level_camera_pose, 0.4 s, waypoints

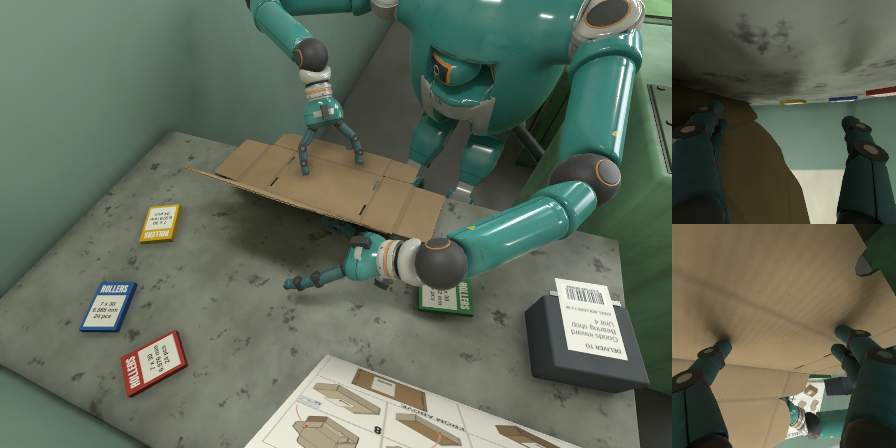R -35 558 574, 16 80 -58, 97 -1 25, 114, tips 0 -68 144, 12 63 147, -12 62 147. L -68 519 309, -83 42 36, -43 -9 -90, 126, tips 0 75 146, 12 -74 147, -12 -72 147. Base. Camera 1378, -4 81 58, 100 5 0
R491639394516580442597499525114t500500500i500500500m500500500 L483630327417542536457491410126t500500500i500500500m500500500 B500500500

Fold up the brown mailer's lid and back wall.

R491641393528575439596486526097t500511504i500500499m500501500 L482632327419547535459497409126m500497499
